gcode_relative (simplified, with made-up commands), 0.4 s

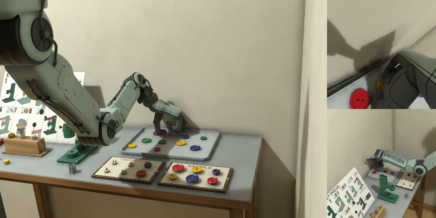R 738 176 10, 1 -1 -100, 72 -69 1, 18, tips 22 30 129, 23 83 130, 8 53 89, -13 48 79. Base. Camera -280 -696 568, 71 63 -32, 64 -76 -7

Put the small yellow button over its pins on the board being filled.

G91 G1 X-0.1 Y0.1 Z-6.7 A0.0 B0.0 C0.0 S17.0
M100 (thumb) 0.1 1.3 0.0
